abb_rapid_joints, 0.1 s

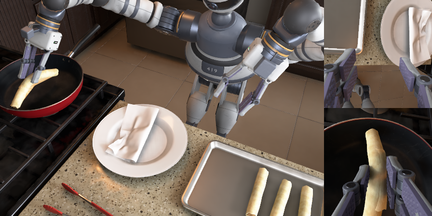R joints 156 48 65 69 93 77 13, 589 -404 1048, 57 -16 -80, 1 -98 21, 23. L joints 155 35 83 66 -54 -94 48, 493 166 1113, 26 -39 -89, 10 -90 42, 60. Torso joints 376. Camera 1048 256 1606, -64 -32 -70, -45 89 0
T_ROB_R: MoveAbsJ [156.0,47.9,64.6,68.5,93.2,76.8,12.6], vmax, fine, tool0;
T_ROB_R: g_MoveTo 22.9;
T_ROB_L: MoveAbsJ [155.3,35.4,82.9,65.9,-54.5,-93.6,47.5], vmax, fine, tool0;
T_ROB_L: g_MoveTo 60.2;
Set_torso [376.1];

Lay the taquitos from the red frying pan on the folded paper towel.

T_ROB_R: MoveAbsJ [157.7,43.4,65.8,63.1,95.1,80.3,11.0], vmax, fine, tool0;
T_ROB_R: g_MoveTo 22.4;
